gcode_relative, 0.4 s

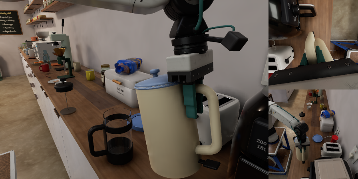R 729 -395 271, 3 -17 -99, -98 -21 0, 20. Camera 439 -586 436, 54 77 -34, 81 -58 -2

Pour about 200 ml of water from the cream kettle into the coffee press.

G91 G1 X-1.4 Y4.9 Z2.2 A-2.1 B-0.6 C0.0 S0.8
